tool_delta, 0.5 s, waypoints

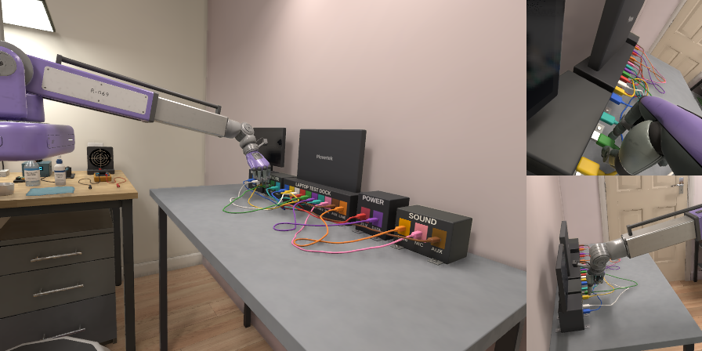R 17 192 1092, 16 98 15, 47 6 -88, 0, tips 16 36 122, 16 60 122, 7 32 69, -8 29 64, -16 31 56. Base. Camera 248, 1 14 99, 100 -5 0

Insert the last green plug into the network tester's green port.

R503499501t503516494i501487497m500500500r500500499l500500501 B500500500
